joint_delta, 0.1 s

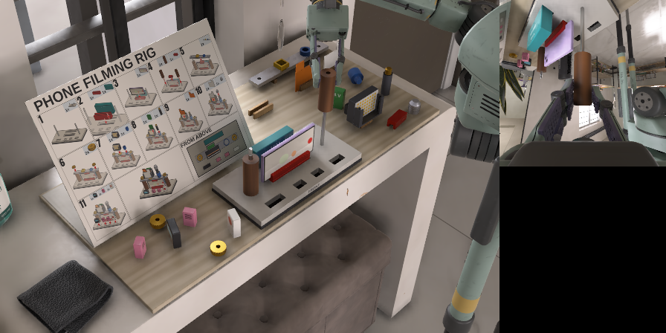R joints 59 87 -73 104 -27 101 -76, 552 67 207, -63 59 -50, -68 -73 1, 29. Torso joints 612. Base. Camera -235 953 1039, 56 -48 -68, -65 -76 0

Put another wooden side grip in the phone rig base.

R501494495503492499497497 B500500500
